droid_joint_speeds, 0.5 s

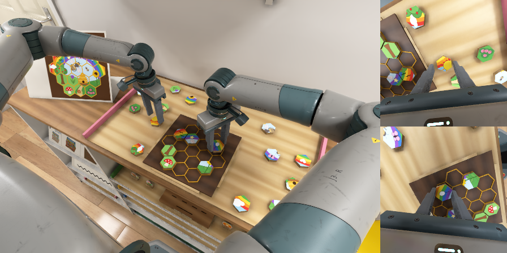R joints 89 27 -99 109 -95 81 23, 545 -77 53, 0 -1 -100, -87 50 0, 45. L joints 90 41 -101 111 -94 79 -125, 559 197 51, 0 -1 -100, 26 97 -1, 56. Torso joints 728. Base. Camera 120 -238 674, 55 35 -76, 49 -87 -4

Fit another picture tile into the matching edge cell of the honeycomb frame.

[0.01, -0.01, -0.02, 0.00, 0.01, -0.01, 0.01, 0.73, 0.00, 0.00, 0.00, 0.00, 0.00, 0.00, -0.01, 0.56, -0.002, 0.000, 0.000, 0.000]
